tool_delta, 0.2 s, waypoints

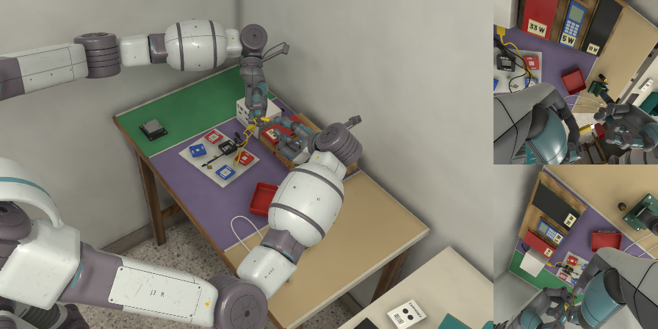R 97 966 1026, -64 0 77, -1 100 -1, 11, tips 22 36 153, 23 80 155, 9 55 93. L 37 969 1063, -4 -6 -100, -2 -100 6, 0, tips 25 -48 134, 28 -64 136, 9 -56 79. Base. Camera 1234, 1 74 68, 100 -1 0

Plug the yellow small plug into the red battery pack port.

R497498507494506508496t500503499i500497499m500500499 L500500500t501488493i503512492m500501500 B500500500
